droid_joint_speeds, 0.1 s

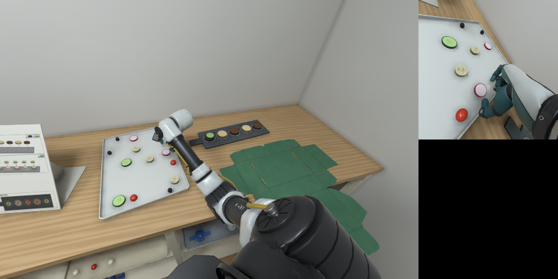R joints 31 18 93 20 -84 -2, 578 -330 42, 0 0 -100, 100 6 0, 31, tips 16 15 107, 16 79 108, 6 43 74, -10 40 66, -22 39 59. Torso joints 338. Base. Head -46 40. Camera 72 -64 586, 50 -55 -67, -72 -69 3

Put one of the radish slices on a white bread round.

[0.00, -0.03, -0.01, -0.03, 0.01, -0.01, 0.68, 0.000, 0.000, 0.000, 0.000, 0.000, 0.000, 0.000, 0.000, 0.000, 0.000, 0.000, 0.000, 0.000, 0.000, 0.000, 0.000, 0.000, 0.000, 0.00, 0.00, 0.00]
